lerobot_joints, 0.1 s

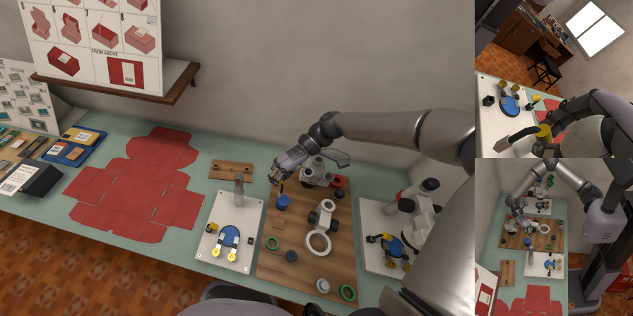R joints 123 34 28 93 1 -68 -122, 414 -89 185, -15 23 -96, -50 82 27, 13, tips 12 25 105, 20 51 106, 5 51 106, -9 36 48. Torso joints 819. Base. Camera 124 4 682, 59 5 -81, 8 -100 0
{"j1.pos": 122.6, "j2.pos": 34.2, "j3.pos": 27.9, "j4.pos": 92.6, "j5.pos": 1.3, "j6.pos": -68.2, "j7.pos": -121.6, "grip.pos": 16, "thumb_x.pos": 12.5, "thumb_y.pos": 25.5, "thumb_z.pos": 104.5, "index_x.pos": 19.9, "index_y.pos": 51.1, "index_z.pos": 105.7, "middle_x.pos": 5.1, "middle_y.pos": 51.3, "middle_z.pos": 105.5, "ring_x.pos": -8.6, "ring_y.pos": 35.8, "ring_z.pos": 47.7, "t1.pos": 819.0, "forward.pos": 0.0, "left.pos": 0.0, "turn_left.pos": 0.0}

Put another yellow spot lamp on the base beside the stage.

{"j1.pos": 125.8, "j2.pos": 32.7, "j3.pos": 28.2, "j4.pos": 102.4, "j5.pos": -2.5, "j6.pos": -67.9, "j7.pos": -123.9, "grip.pos": 0, "thumb_x.pos": 13.2, "thumb_y.pos": 35.4, "thumb_z.pos": 101.6, "index_x.pos": 19.1, "index_y.pos": 46.6, "index_z.pos": 104.5, "middle_x.pos": 5.0, "middle_y.pos": 47.3, "middle_z.pos": 104.1, "ring_x.pos": -8.5, "ring_y.pos": 35.9, "ring_z.pos": 47.6, "t1.pos": 818.9, "forward.pos": 0.1, "left.pos": 0.0, "turn_left.pos": 0.0}
